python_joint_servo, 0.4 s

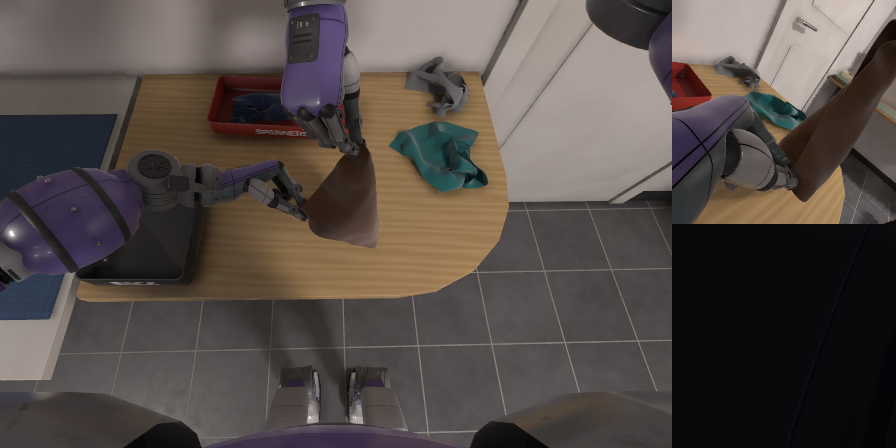R joints 99 13 -92 82 126 -105 -79, 334 -20 326, -13 -35 -93, -94 35 0, 0, tips 15 39 124, 17 53 124, 6 45 63, -10 43 56. L joints 36 50 -58 95 127 -39 -22, 333 56 146, -47 -74 -49, -84 54 0, 0, tips 14 -42 126, 16 -52 126, 6 -44 66, -10 -41 57. Torso joints 517. Base. Head 0 66. Camera 90 0 639, 41 0 -91, 0 -100 0
right.servo_j([1.733, 0.224, -1.610, 1.434, 2.191, -1.830, -1.371])
right.gripper.move(0.000)
right.move_thumb(0.015, 0.039, 0.124)
right.move_index(0.017, 0.053, 0.124)
right.move_middle(0.006, 0.045, 0.063)
right.move_ring(-0.010, 0.043, 0.056)
left.servo_j([0.627, 0.871, -1.013, 1.652, 2.208, -0.680, -0.387])
left.gripper.move(0.000)
left.move_thumb(0.014, -0.042, 0.126)
left.move_index(0.016, -0.052, 0.126)
left.move_middle(0.006, -0.044, 0.066)
left.move_ring(-0.010, -0.041, 0.057)
torso.move(0.517)
base.move(0.000, 0.000, 0.000)
head.move(-0.001, 1.153)

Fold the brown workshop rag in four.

right.servo_j([1.725, 0.249, -1.608, 1.444, 2.192, -1.805, -1.345])
right.move_thumb(0.016, 0.053, 0.118)
right.move_index(0.020, 0.040, 0.119)
right.move_middle(0.006, 0.044, 0.063)
left.servo_j([0.650, 0.932, -1.040, 1.705, 2.190, -0.626, -0.359])
left.move_thumb(0.017, -0.064, 0.118)
left.move_index(0.020, -0.032, 0.117)
left.move_middle(0.006, -0.045, 0.063)
left.move_ring(-0.010, -0.043, 0.056)
head.move(-0.001, 1.150)
